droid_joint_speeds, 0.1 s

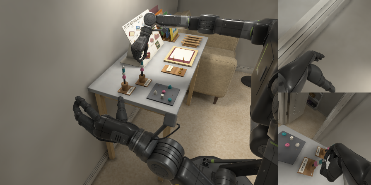R joints 82 29 -75 50 110 -75 -64, 605 -175 146, 0 0 -100, 17 98 0, 3, tips 17 33 106, 18 59 108, 7 44 74, -10 40 66, -21 39 59. L joints -3 35 24 125 45 -23 75, 475 362 336, 76 -65 5, -60 -73 -32, 96, tips 15 12 123, 21 -106 124, 4 -106 125, -13 -107 122, -28 -104 102. Torso joints 317. Base. Camera 221 640 662, 34 -69 -64, -90 -43 -2

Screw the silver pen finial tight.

[0.00, 0.00, 0.00, 0.00, 0.00, 0.00, 0.00, 1.00, 0.000, 0.016, -0.010, 0.001, -0.010, -0.006, 0.000, 0.000, 0.000, 0.000, 0.000, 0.000, 0.005, 0.001, -0.011, 0.00, 0.00, 0.00, 0.00, 0.00, 0.00, 0.00, 0.00, 0.000, 0.000, 0.000, 0.000, 0.000, 0.000, 0.000, 0.000, 0.000, 0.000, 0.000, 0.000, 0.000, 0.000, 0.000, 0.000, 0.000, 0.000, 0.00]
